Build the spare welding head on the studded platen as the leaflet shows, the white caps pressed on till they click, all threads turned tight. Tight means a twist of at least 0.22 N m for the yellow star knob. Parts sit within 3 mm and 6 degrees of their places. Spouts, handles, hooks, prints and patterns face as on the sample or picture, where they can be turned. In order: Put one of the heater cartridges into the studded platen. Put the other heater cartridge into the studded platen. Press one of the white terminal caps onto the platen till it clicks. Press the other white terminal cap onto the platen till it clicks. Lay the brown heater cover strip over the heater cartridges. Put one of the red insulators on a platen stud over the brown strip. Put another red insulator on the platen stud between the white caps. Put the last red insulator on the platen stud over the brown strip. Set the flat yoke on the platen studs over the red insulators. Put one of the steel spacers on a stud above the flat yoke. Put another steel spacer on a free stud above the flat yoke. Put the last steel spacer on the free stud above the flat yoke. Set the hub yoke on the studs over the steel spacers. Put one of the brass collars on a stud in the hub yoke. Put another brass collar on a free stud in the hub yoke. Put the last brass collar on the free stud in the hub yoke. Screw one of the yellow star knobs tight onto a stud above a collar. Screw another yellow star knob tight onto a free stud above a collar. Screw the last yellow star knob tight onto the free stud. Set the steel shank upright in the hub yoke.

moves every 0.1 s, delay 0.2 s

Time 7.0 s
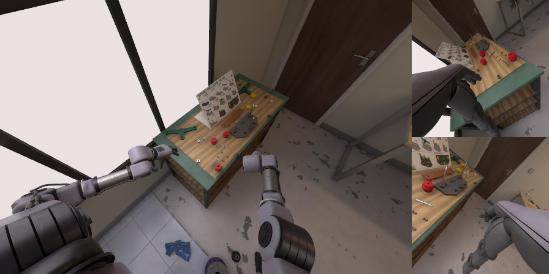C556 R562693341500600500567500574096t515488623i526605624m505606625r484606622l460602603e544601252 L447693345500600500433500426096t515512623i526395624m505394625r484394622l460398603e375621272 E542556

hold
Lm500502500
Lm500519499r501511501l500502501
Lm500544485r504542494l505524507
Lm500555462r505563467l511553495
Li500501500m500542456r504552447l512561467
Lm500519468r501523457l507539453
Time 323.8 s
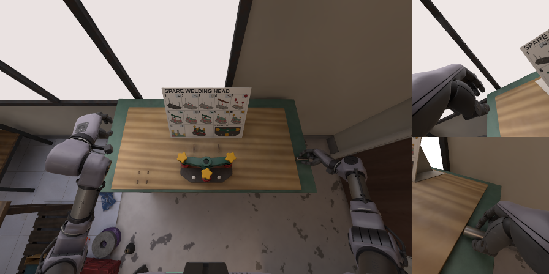C569 R637711301459591501502500600011t515529624i522566625m505543574r489540566l473538559e618628218 L407637314493594534519534408027t515474625i522432626m505433625r489460566l473462559e398640206 E500569

Rt501514496i499486496m500500498r500500499l500500499
Rt503528489i498473488m500500497r500500497l500500497
Rt504536483i497465482m500500497
Ri497467482m500500497r500500497
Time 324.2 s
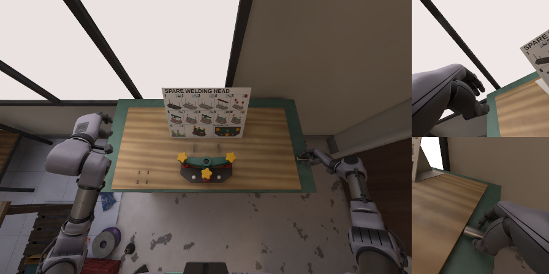C569 R637711301459591501502500600008t515531624i522564625m505543573r489540565l473538559e618628218 L407637314493594534519534408027t515474625i522432626m505433625r489460566l473462559e398640206 E500569

Rt508534484i497466482m500500497r500500497l500500498
Rm500500497l500500498
R500496500t512532485i497465481m500500497r500500497l500500498
R500489500m500500497r500501497l500501498
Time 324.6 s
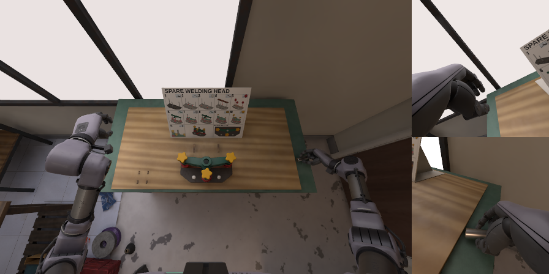C569 R637711301459591501502500600004t509534622i522563625m505544569r489540561l473538556e618628218 L407637314493594534519534408027t515474625i522432626m505433625r489460566l473462559e398640206 E500569

R498482499500500497500
R493476497501500492500t512533484m500500497r500501498l500501498
R486478495502500487500
R482485494503500484500t512533484m500501498r500501498l500501498
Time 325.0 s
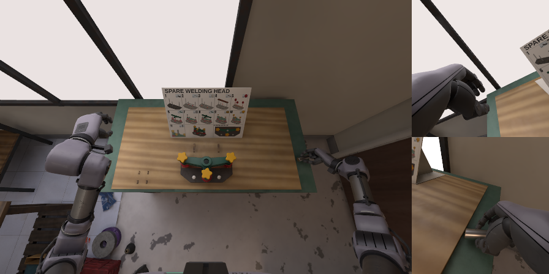C569 R637706301461592501502500600004t510534623i522563625m505544566r488541558l473539553e622625210 L407637314493594534519534408027t515474625i522432626m505433625r489460566l473462559e398640206 E500569

R481490496505499482500
R481492496505499482500
R482494495505499482500t513534484m500501499r500501500l500501499
R483495496504499481500
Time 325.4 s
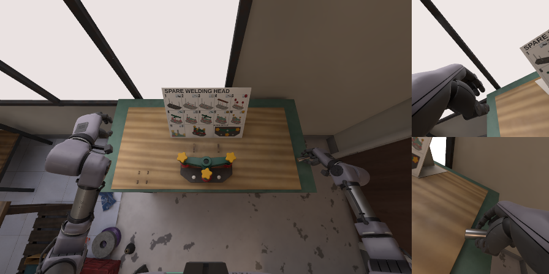C569 R631700298484599505500495600005t510533623i522563625m505544563r488542556l472540551e621625197 L407637314493594534519534408027t515474625i522432626m505433625r489460566l473462559e398640206 E500569

R483495496504499481500
R483496496504500481500
R484497495504500481500
R483498495505499480500
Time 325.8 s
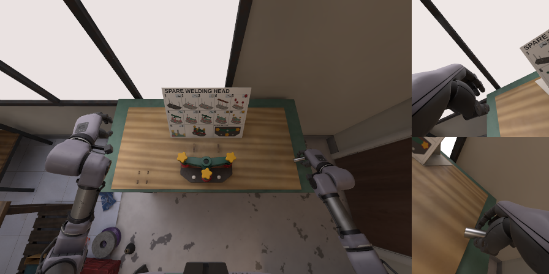C569 R624698297509599511497489599006t514533623i522563625m505545563r488543556l472540551e612632189 L406637314493594534519534408027t515474625i522432626m505433625r489460566l473462559e398640206 E500569

R483498495504499481500
R483499494504499480500
R483499495504499480500
R483500495504499481500
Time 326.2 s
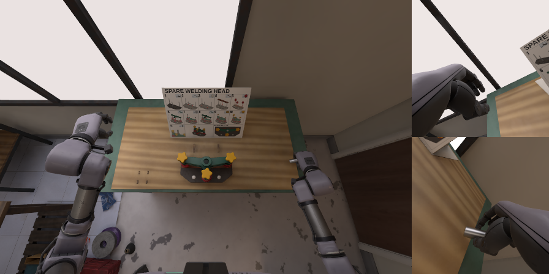C569 R618697295535592517493485599007t515532623i522563625m505545563r488543556l472540551e596641183 L407637314493594534519534408027t515474625i522432626m505433625r489460566l473462559e398640206 E500569

R483500495504499481500
R483500495504499481500
R483501495504499481500
R483502495504499480500
